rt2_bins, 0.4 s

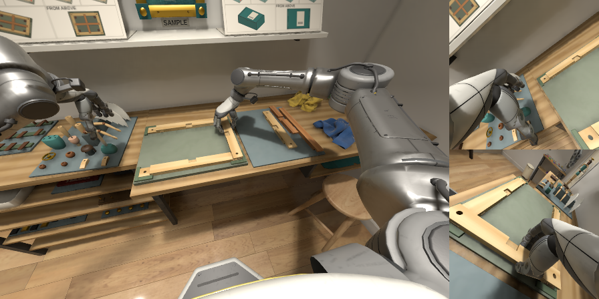R 686 -160 47, 0 -12 -99, -1 99 -12, 34, tips 14 25 134, 24 74 135, 6 74 135, -12 74 131. L 614 279 200, 0 0 -100, -100 0 0, 104, tips 9 10 133, 25 -112 135, 6 -113 135, -11 -113 131. Base. Head -13 46. Camera 134 -18 493, 67 -16 -72, -23 -97 0

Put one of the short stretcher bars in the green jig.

0 129 130 125 131 133 129 208 128 128 128 128 128 128 128 128 128 128 128 128 128 128 128 128 128 128 0 128 128 128 128 128 128 128 128 128 128 128 128 128 128 128 128 128
